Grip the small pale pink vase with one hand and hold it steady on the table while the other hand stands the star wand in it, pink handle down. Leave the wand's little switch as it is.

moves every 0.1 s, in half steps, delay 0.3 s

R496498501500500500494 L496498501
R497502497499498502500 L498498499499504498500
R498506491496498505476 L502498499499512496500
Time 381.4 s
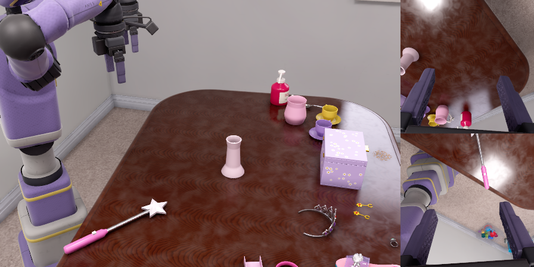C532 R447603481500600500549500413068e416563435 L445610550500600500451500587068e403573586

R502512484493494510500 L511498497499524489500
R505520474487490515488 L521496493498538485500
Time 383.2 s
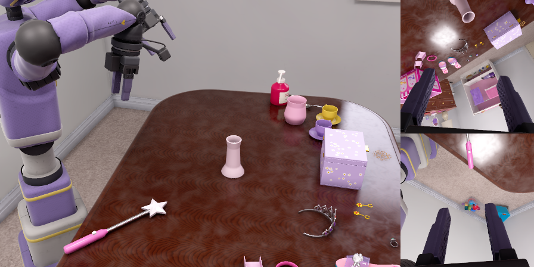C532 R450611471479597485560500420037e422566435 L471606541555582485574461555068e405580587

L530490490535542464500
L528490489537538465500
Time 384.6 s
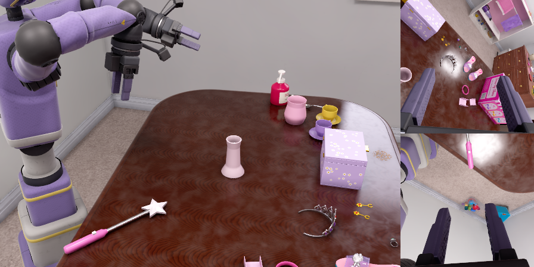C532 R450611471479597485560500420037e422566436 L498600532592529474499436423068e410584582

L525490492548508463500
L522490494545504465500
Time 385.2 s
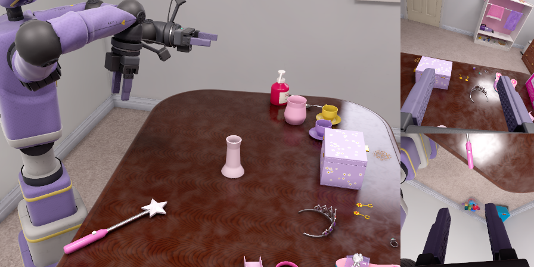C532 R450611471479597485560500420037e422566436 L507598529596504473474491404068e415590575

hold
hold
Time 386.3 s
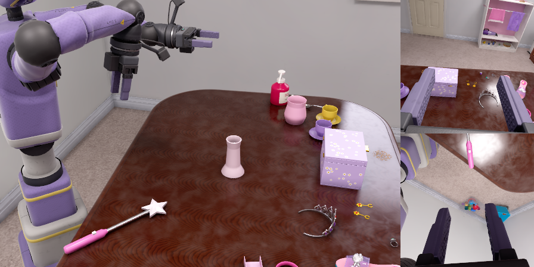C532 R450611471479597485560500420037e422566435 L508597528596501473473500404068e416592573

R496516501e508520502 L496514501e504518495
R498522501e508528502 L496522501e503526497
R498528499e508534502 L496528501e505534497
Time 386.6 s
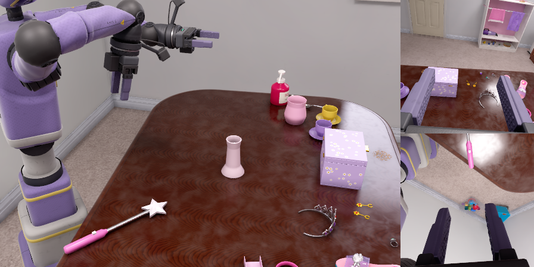C532 R450611471479597485560500420037e422566435 L508597529596501473473500404068e416592573

R496534499e506540502 L496534501e504540499
R496542501e508546502 L496542501e504546499
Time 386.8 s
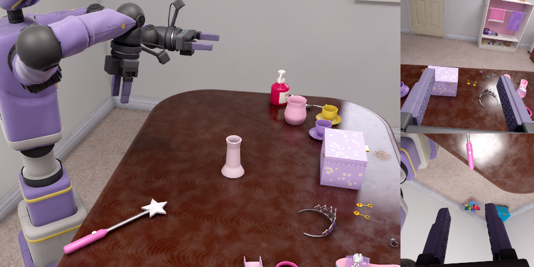C532 R450614471479597485560500420037e422568435 L508600529596501473473500404068e416594574

R496546501e508550500 L496546501e506550500
R496548501e508550500 L496550501e506552500
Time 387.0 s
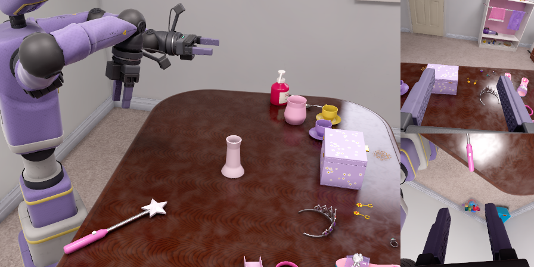C532 R450617471479597485560500420037e423572435 L508604529596501473473500404068e416597574

R496546499e508548500 L496546501e506550500
R496540499e508544502 L496540501e506544500
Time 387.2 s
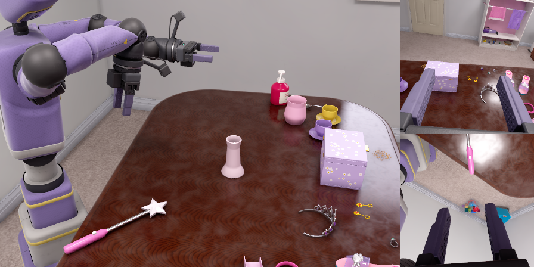C532 R450622471479597485560500420037e423577435 L508609529596501473473500404068e416602574

R496538501e508542502 L496538501e506542500
R496536501e507540504 L496534501e506540500
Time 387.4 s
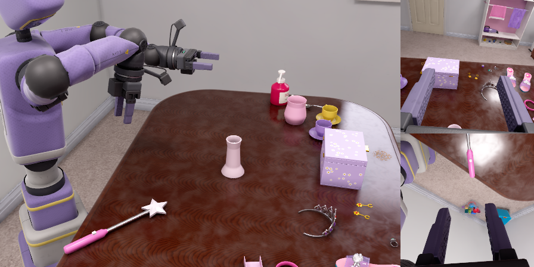C532 R450627471479597485560500420037e423582435 L508613529596501473473500404068e417608575

R496538499e507542504 L496536501e506540500
R496536499e507542504 L496536501e506540500
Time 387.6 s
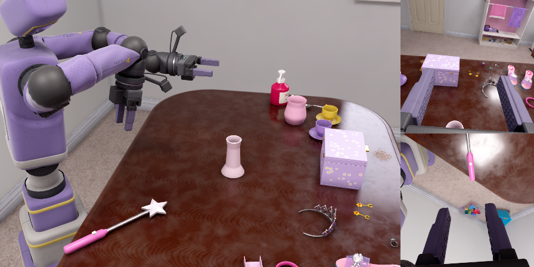C532 R450632471479597485560500420037e424587435 L508619529596501473473500404068e417613575

R496538501e508542502 L496538501e506544500
R496534501e507538504 L496534501e506540500
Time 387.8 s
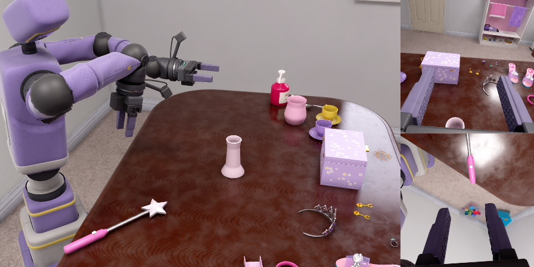C532 R450637471479597485560500420037e424592435 L508623529596501473473500404068e418617576

R496534499e507538504 L498534501e506538500
R498536499498500499500e507540504 L498536501e506540500
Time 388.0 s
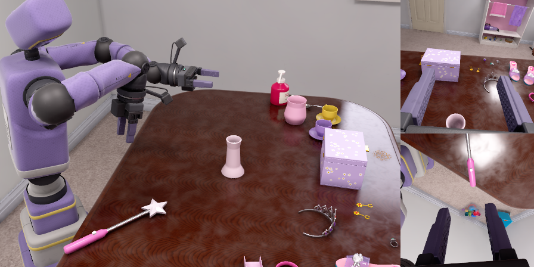C532 R450641471479597485560500420037e424597434 L508628529596501473473500404068e418621576

R498540501e509544505 L496538501e506544502
R496540501e508544502 L496538501e505546504
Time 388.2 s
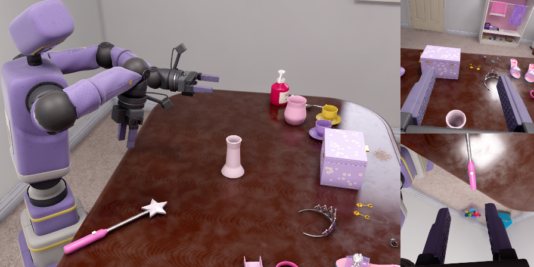C532 R450644471479597485560500420037e424601434 L508631529596501473473500404068e418626577

R496536499e506542502 L496538501e506542502
R496536499e506540502 L496538501e506542502
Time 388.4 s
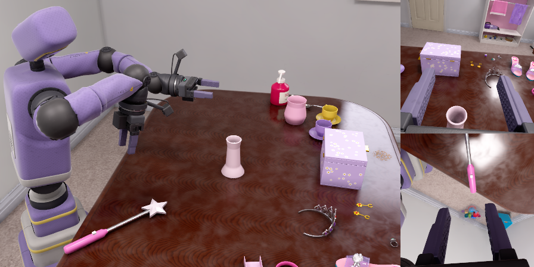C532 R450650471479597484560500420037e424605435 L508636529596501473473500404068e419630577

R496536501e505540504 L496536501e506542502
R496536501e505540504 L496536501e508542502
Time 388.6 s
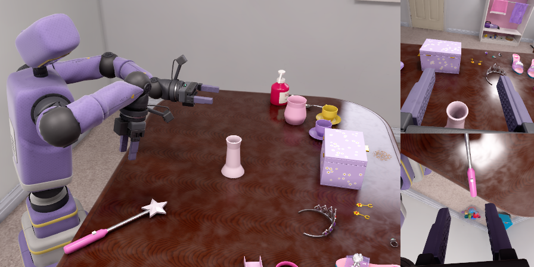C532 R450654471479597484560500420037e424610435 L508641529596501473473500404068e419635578

R496538499e505542504 L498536501e508542502
R498540499e505542504 L498538501e508544502
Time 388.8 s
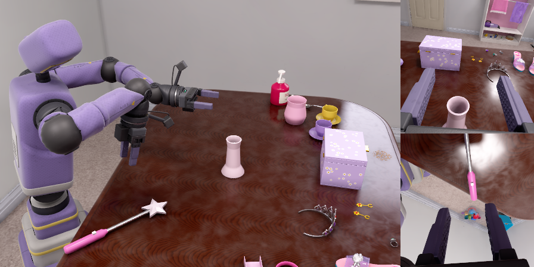C532 R450658471479597484560500420037e424614435 L508645529596501473473500404068e420639579

R498542499e507544504 L496542501e508546502
R496538501e505542504 L496538501e508544502
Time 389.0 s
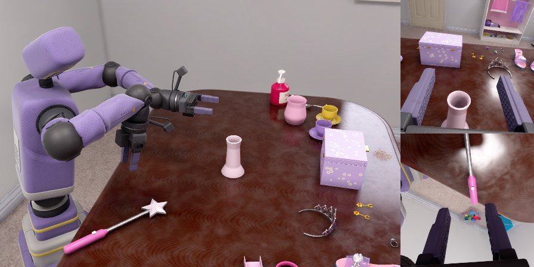C532 R450661471479597484560500420037e424619435 L508648529596501473473500404068e421644579

R496538501e505542504 L496536499e508544502
R496540499e505542504 L496538501e508546502
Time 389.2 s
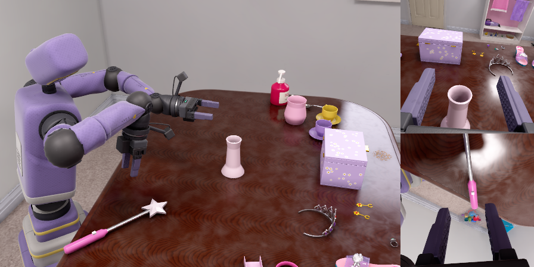C532 R450667471479597484560500420037e424623435 L508654529596501473473500404068e421648580

R496538499e505540504 L498538501e507546504
R496536501e505540504 L496536501e508544502
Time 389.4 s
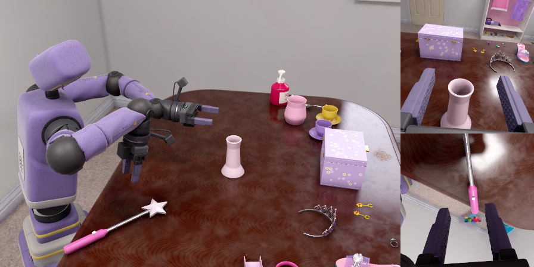C532 R450671471479597484560500420037e424628435 L508658529596501473473500404068e422653581

R498536501e505540504 L496536501e507542504
R498538499e505540505 L498536501e510544503
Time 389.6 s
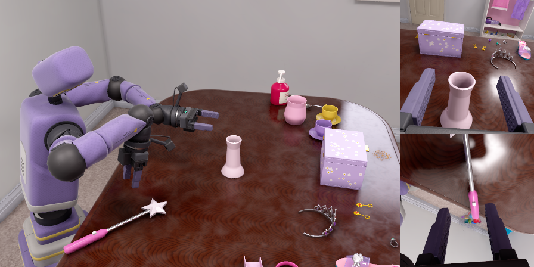C532 R450675471479597484560500420037e424633435 L508662529596501473473500404068e423658581

R496540499e503540505 L498540501e510546503
R496540499e503540503 L496540501e509546505
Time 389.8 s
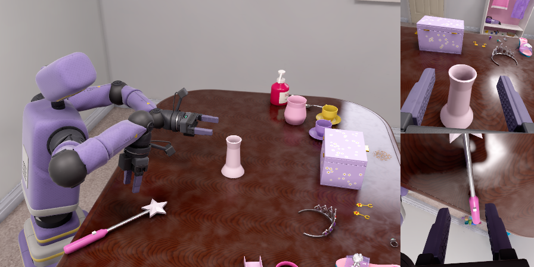C532 R450680471479597484560500420037e423637435 L508667529596501473473500404068e423662582

R496538499e505538504 L496536501e509544505
R496534499e505536505 L496532499e510542503
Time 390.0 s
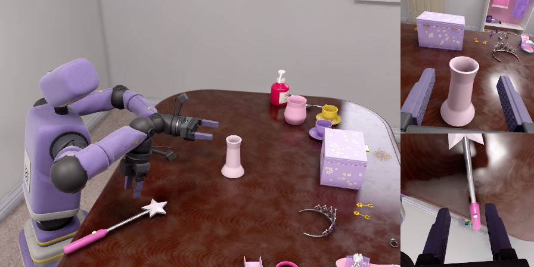C532 R450685471479597484560500420037e423641436 L508672529596501473473500404068e424667583

R496532501e503536505 L496530499e510542503
R496530501e502536507 L496528499e509540505
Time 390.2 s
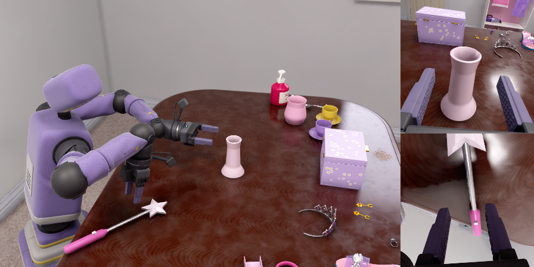C532 R450688471479597484560500420037e422646436 L508675529596501473473500404068e425672584

R496524499e502532507 L496522501e507532504
R498514499e503520505 L496514501e506524502
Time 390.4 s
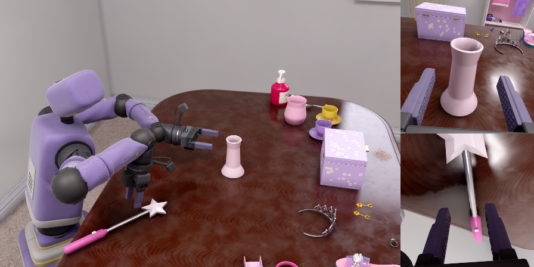C532 R450693471479597484560500420037e422650436 L508680529596501473473500404068e426676584

R496508499
hold
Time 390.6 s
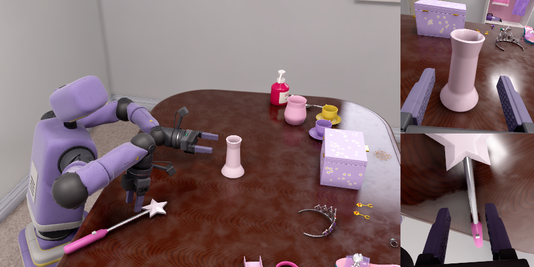C532 R450697471479597484560500420037e421653437 L508683529596501473473500404068e426680585

hold
R498500501
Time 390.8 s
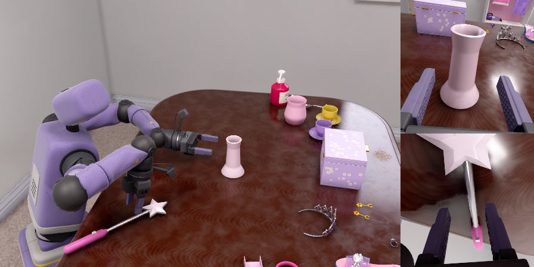C532 R450698471479597484560500420037e421656437 L508684529596501473473500404068e427683586

hold
hold
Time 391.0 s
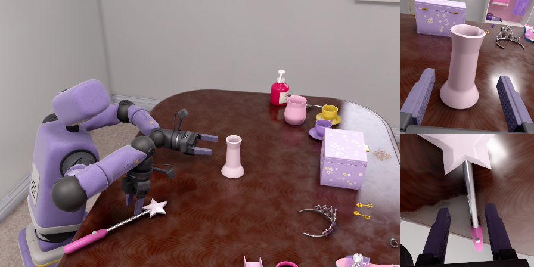C532 R449698470479597484560500420037e420656437 L508684529596501473473500404068e427683586

R506504502 L502504501501500498500
R512506503502500501500e514494508 L508508502
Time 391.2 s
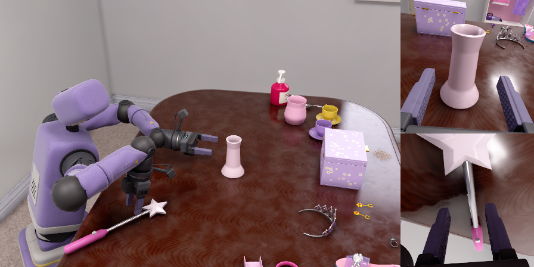C532 R449698471479597484560500420037e420656437 L508684529596501473473500404068e427683586

R510508503e508488508 L513508499
R506508500501500498500e506490508 L518504497
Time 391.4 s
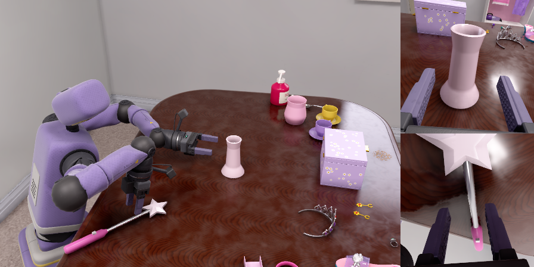C532 R450698471479597484560500420037e421656437 L508684529596500473473500404068e427683586

R501512498 L529504492
R494518498 L543506487
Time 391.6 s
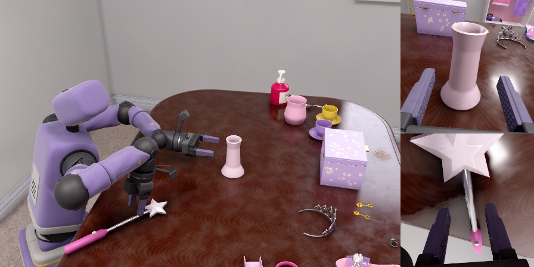C532 R451699471479597485560501420037e422655438 L509686529596500473473500404068e427684585

R492524498 L547506486
R493526496 L545506488
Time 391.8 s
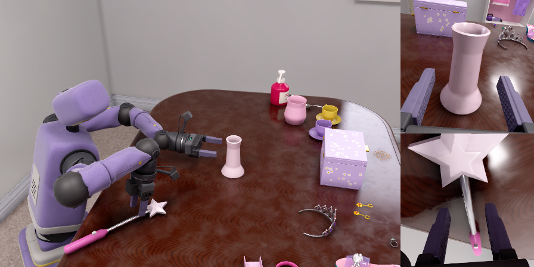C532 R452700471479597485560500420037e421654438 L512686528596500473473500404068e428685583

R494518498 L534504491
R496510499 L518502495
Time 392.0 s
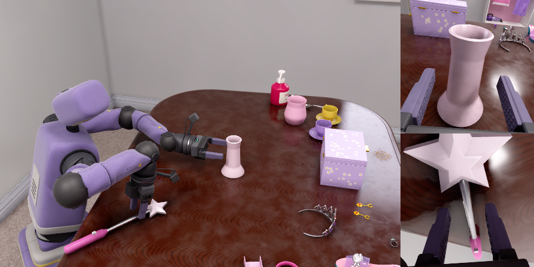C532 R452702471479597485560500420037e421655438 L516687527596500473473500404068e430685579

R496504499 L504500499
hold
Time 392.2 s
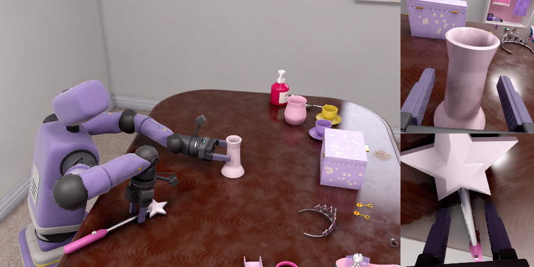C532 R451706470479597485560500420037e421655438 L523688525596500473473500404068e431686573

hold
R496500501500500500462 L498498501499500498467
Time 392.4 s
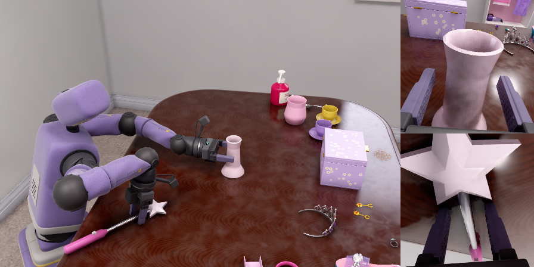C532 R451707470479597485560500420037e421656438 L525688524596500473473500404068e432686569

hold
L496498501500500500500
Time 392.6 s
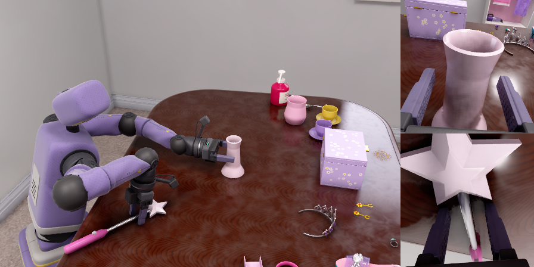C532 R451707470479597485560500420037e421656438 L525688524596500473473500404068e432687569

hold
hold
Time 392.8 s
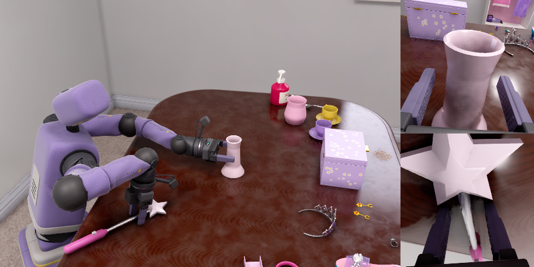C532 R451707470479597485560500420037e421656438 L525688524596499473473500404064e432687569

hold
hold
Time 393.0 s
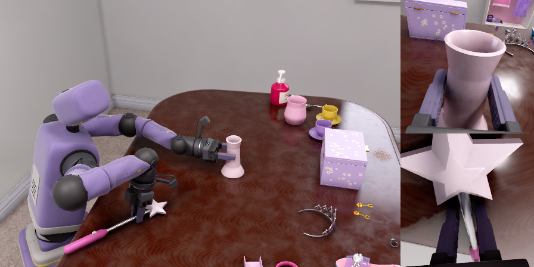C532 R451707470479597485560500420018e421656437 L525688524596499473473500404043e432687569

hold
R498482499
R498464501
R501444504501500498500
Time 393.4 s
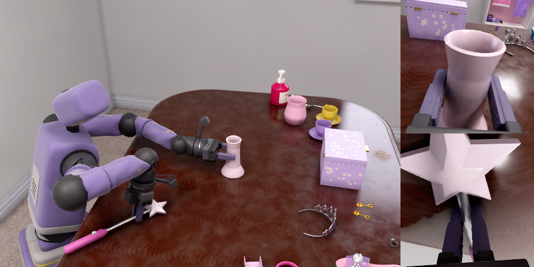C532 R451707470479597485560500420009e421656437 L525688524596499473473500404043e432687569

R508428508504500495500
R522420519511500489500
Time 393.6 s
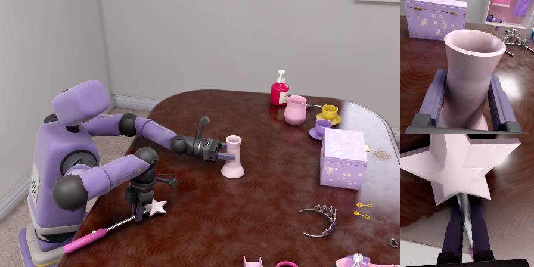C532 R451706470479597485560500420009e420655438 L525688524596499473473500404043e432687569

R535418530517498484500
R547412540520498479500
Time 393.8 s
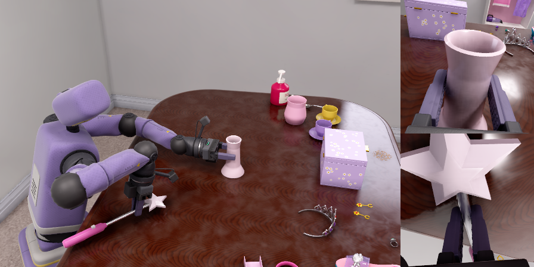C532 R451702470480597485560500420009e420654438 L525688524596499473473500404043e432687569

R556404547526498474500
R559404550526498472500
